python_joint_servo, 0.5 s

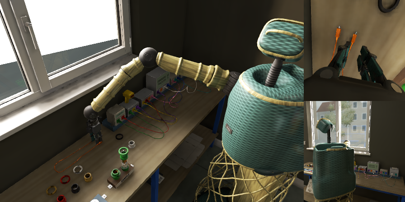R joints 108 26 24 69 -42 -49 154, 905 -368 74, -1 0 -100, -64 77 0, 30. Torso joints 785. Camera 780 732 1162, -18 -79 -59, -98 22 1
arm.servo_j([1.890, 0.450, 0.414, 1.200, -0.736, -0.860, 2.691])
arm.gripper.move(0.030)
torso.move(0.785)

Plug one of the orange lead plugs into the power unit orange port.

arm.servo_j([1.811, 0.449, 0.410, 1.147, -0.724, -0.825, 2.702])
